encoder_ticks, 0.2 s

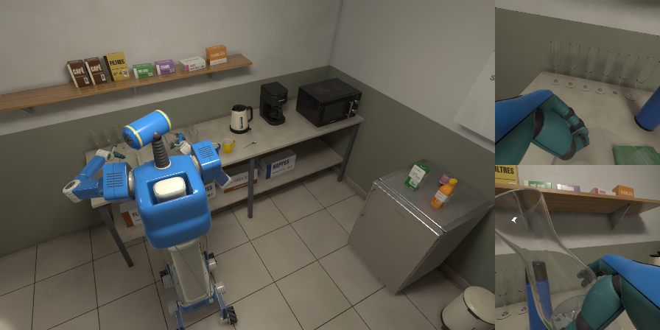R joints 15 24 -20 114 -9 -50 86, 649 -129 235, 65 51 -56, 75 -55 36, 96, tips 14 -10 123, 21 105 124, 3 97 127. L joints 37 57 -39 91 55 -43 86, 691 234 170, 23 -68 -69, -85 -49 20, 0, tips 15 -37 123, 21 -48 124, 4 -51 124. Torso joints 733. Base. Camera -1048 28 1433, 69 -30 -66, -39 -92 1
2219,2316,1825,3350,1944,1483,3026,96,14,-10,123,21,105,124,3,97,127,2473,2701,1599,3079,2671,1554,3030,0,15,-37,123,21,-48,124,4,-51,124,733,0,0,2048

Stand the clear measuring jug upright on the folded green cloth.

2267,2318,1833,3282,1951,1505,3033,81,15,11,125,20,83,129,4,79,126,2507,2627,1590,3086,2548,1484,3159,0,19,-62,111,19,-32,116,5,-42,119,734,0,0,2048
